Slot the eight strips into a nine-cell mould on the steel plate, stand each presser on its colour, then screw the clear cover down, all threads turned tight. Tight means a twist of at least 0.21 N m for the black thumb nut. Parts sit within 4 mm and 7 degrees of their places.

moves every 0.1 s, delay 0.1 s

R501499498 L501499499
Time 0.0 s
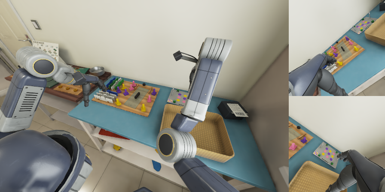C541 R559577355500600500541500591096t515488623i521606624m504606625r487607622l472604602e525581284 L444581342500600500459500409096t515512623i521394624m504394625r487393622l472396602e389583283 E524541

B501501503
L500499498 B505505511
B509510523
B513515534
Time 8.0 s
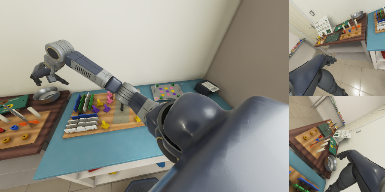C544 R383581358477591534404483479096t515488623i524605624m506606625r490540566l479539560e482582337 L376580201501600500579500438096t515512623i521394624m504394625r487393622l472396602e420582134 E448544

R525532524494498497500e531499517
R525528522494499497500e527498513
R524525519494500498500e524498511
R521521516495501499500e520500508
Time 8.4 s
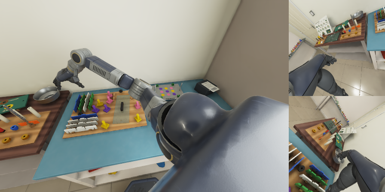C544 R394596368481595525403487478096t515488623i524605624m506606625r490540566l479539560e496581344 L376580201501600500579500438096t515512623i521394624m504394625r487393622l472396602e420582134 E448544

R517516513496501499500e515500505
R513511509496501499500e510497504
R509507506e505499502
Re502499501
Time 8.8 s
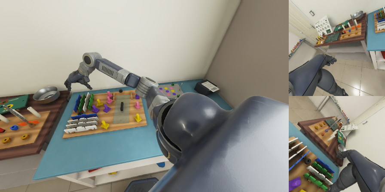C544 R402604374483597518403487480096t515488623i524605624m506606625r490540566l479539560e504581347 L376580201501600500579500438096t515512623i521394624m504394625r487393622l472396602e420582134 E448544

R502500500
hold
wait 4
R502499499
hold
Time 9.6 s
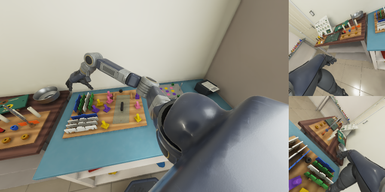C544 R402605375483597518403487480096t515488623i524605624m506606625r490540566l479539560e505581347 L376580201501600500579500438096t515512623i521394624m504394625r487393622l472396602e420582134 E448544

hold
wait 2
R501502500
R501513499
R501525499t500504501i500493501m500496500
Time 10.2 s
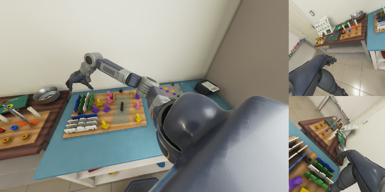C544 R402605374483597518403487480096t515488623i524605624m506606625r490540566l479539560e505581347 L376580201501600500579500438096t515512623i521394624m504394625r487393622l472396602e420582134 E448544

R501534500t500512501i500485501m500488500
R502538500499500501500i500486500m500488500
R501536500t500513500i500489500m500488500
R501530500t500512500i500488500m500488500e501512495
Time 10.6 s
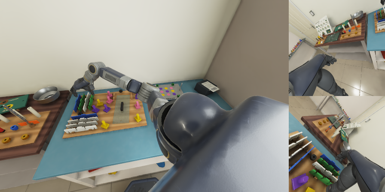C544 R402617374483597518403487480085t515496624i524594626m506598625r490540566l479539560e506589345 L376580201501600500579500438096t515512623i521394624m504394625r487393622l472396602e420582134 E448544

R501522499t500513500i500487500m500488500
R502514500t500513500i500488500m500488500
R501506500t500511500i500488500m500488500
Rt500510500i500488500m500488500
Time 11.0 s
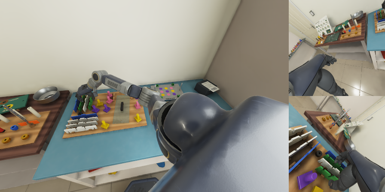C544 R403630374482597517403486480051t515513624i524576625m506581625r490540566l479539560e507593343 L376580201501600500579500438096t515512623i521394624m504394625r487393622l472396602e420582134 E448544

Rt500509500i500488500m500488500
Rt500509500i500494500m500488500
Rt500510500i500495500m500495500
Rt500504500i500498500m500495500
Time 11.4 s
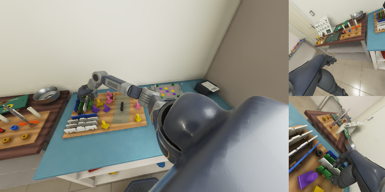C544 R402630374482597517403486480024t515525624i524563626m506566626r490540566l479539560e506594343 L376580201501600500579500438096t515512623i521394624m504394625r487393622l472396602e420582134 E448544

Rt500504500
Rt500504499i499497499m500497499
Rt500502500i499500500m500499500
Rt500507498i499496499m500496498l500500499
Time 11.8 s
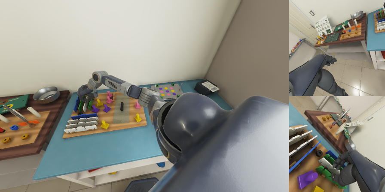C544 R402630374482597517403486480014t515532624i524560625m506561625r490540566l479539560e506594343 L376580201501600500579500438096t515512623i521394624m504394625r487393622l472396602e420582134 E448544

Rt500501500i500501500m501500500l500501500
Rm500501500
Rm500502501
hold
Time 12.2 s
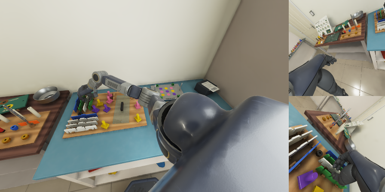C544 R402630374482597517403486480010t515535624i523560625m507560625r490540566l479539559e506594343 L376580201501600500579500438096t515512623i521394624m504394625r487393622l472396602e420582134 E448544

R501500499l500499500
R501506499t500499500
R501513500
R501515500
R501514500501499500500t500502500i500498500m500497500
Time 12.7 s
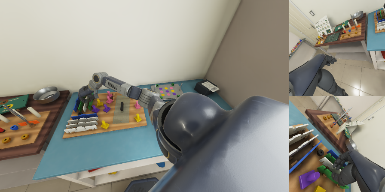C544 R402633374482597517403486480012t515533624i523560625m506561625r490540566l478539560e506595342 L376580201501600500579500438096t515512623i521394624m504394625r487393622l472396602e420582134 E448544

R501513499t500504500i500496500m500495500
R500510499500500500500i500496500m500495500
R501505500t500504500i500496500m500495500
R501501500t500503500i500496500m500495500
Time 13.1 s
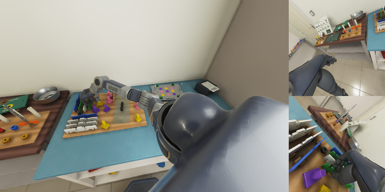C544 R402639374483597518403486480005t515536624i523557625m506556625r490540566l478539560e506597341 L376580201501600500579500438096t515512623i521394624m504394625r487393622l472396602e420582134 E448544

Rt500499500i500495500m500499500
Rt500501500i500497500m500499499
Rt501508498i499498499m500496498r500500499l501500499
R501495500t501515495i499496498m499493497r500500497l501500497
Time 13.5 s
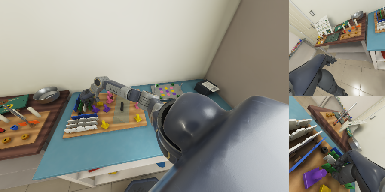C544 R402639374482597518403486480003t515536625i524553626m506554626r490540566l478539560e506598341 L376580201500600500579500438096t515512623i521394624m504394625r487393622l472396602e420582134 E448544

R501487500t502518493i498494497m499492496
R501477499i499493497r500500497l501500497
R502468499i498492497m499491496r500500497l501501497e501485508
R505460501e503481510
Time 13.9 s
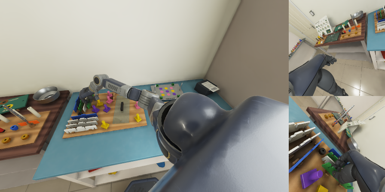C544 R402634374483597518403486480000t515539624i523554625m506553625r490540563l479539557e506596342 L376580201501600500579500438096t515512623i521394624m504394625r487393622l472396602e420582134 E448544

R511455502t501516494r500500497l500500498e506482510
R523459505500501500500l500500498e516487509
R536468508r500501497l500500498e526493508
R545480510e533500504
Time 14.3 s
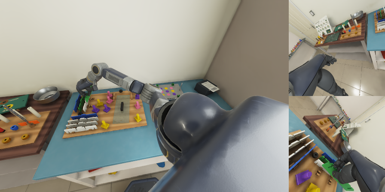C544 R408616376483597518403486480000t515539624i523554626m505553626r490540559l479539554e511589346 L376580201501600500579500438096t515512623i521394624m504394625r487393622l472396602e420582134 E448544

R549490511e535505501
R550496512r499501499l500501499e536508497
R551499512499501500500e535509495
R551499511e534508493
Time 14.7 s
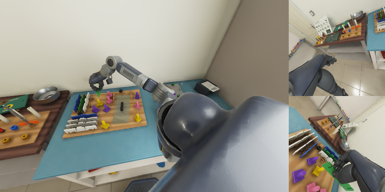C544 R425611380483597518403486481000t515539624i523554626m505553626r490541557l479540552e526590347 L376580201501600500579500438096t515512623i521394624m504394625r487393622l472396602e420582134 E448544

R550500511r500501499l500501499e531508491
R550500511e529506490
R550500511e528505490
R550499511500501500500e527503490
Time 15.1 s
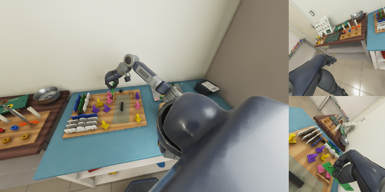C544 R447611385482597518403486482000t515539624i523554626m505553626r490542556l478541551e541594342 L376580201501600500579500438096t515512623i521394624m504394625r487393622l472396602e420582134 E448544

R550499511
R551500511
R551500511
R550500512500501499500
